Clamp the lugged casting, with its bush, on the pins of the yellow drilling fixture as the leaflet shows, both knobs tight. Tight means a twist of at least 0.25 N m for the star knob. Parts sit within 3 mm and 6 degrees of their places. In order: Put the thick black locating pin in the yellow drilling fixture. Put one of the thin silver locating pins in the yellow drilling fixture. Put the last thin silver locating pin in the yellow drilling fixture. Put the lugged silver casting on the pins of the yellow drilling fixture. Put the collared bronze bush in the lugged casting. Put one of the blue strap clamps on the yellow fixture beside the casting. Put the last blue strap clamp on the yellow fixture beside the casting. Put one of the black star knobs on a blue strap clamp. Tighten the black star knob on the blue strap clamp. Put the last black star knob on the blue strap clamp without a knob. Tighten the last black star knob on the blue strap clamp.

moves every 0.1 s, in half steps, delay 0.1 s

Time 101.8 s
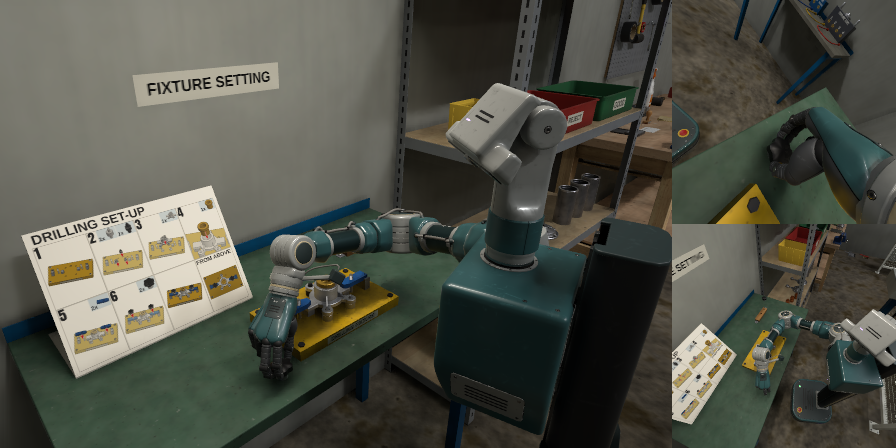C524 R474659435500600500465500406037t515520624i524571626m507572625r490540560l479540554e541623509

R502472496t501516497i499492498r500501497l500501498
R500474497t501517496m499491497l500501498
R500482497t501519496i499491498
Rm500490497r499501499l500501499
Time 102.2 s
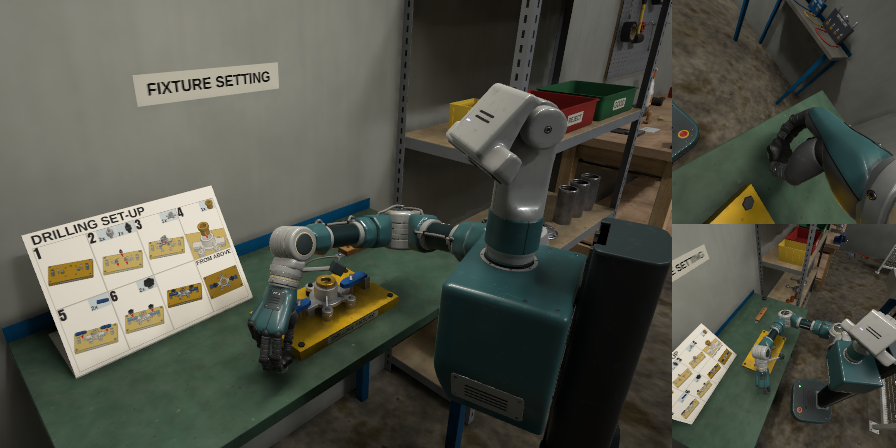C524 R474655435500600501465500406036t515520624i524571625m506572625r490541557l478541552e541621509

hold
Rr500502499
hold
R500498497
R502490499
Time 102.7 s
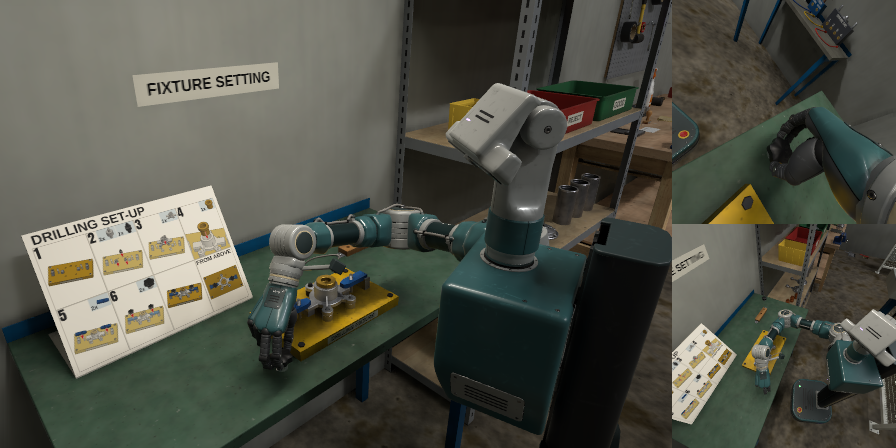C524 R474654435500600500465500406036t515520624i524571625m507572625r490542556l478542551e540620509

R501478502500498500500
R503462508500492500500
R503448518500482500500
R506442535501466502500
